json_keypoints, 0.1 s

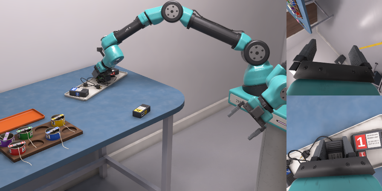R 632 -765 41, 18 -66 -73, -97 -24 -3, 45. L 606 270 182, 62 -35 -70, -28 73 -62, 94. Camera 1596 1137 875, -50 -76 -41, -83 55 0
{"right": {"points": [609.5, -685.9, 128.3, 663.0, -757.0, 41.6, 600.1, -772.6, 39.7]}, "left": {"points": [531.9, 311.9, 266.6, 590.1, 311.3, 147.2, 622.4, 227.9, 217.7]}}

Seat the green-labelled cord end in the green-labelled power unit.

{"right": {"points": [612.7, -683.2, 115.8, 660.1, -756.9, 29.3, 606.9, -770.0, 28.7]}, "left": {"points": [532.3, 311.6, 266.5, 590.4, 311.1, 147.1, 622.7, 227.6, 217.5]}}
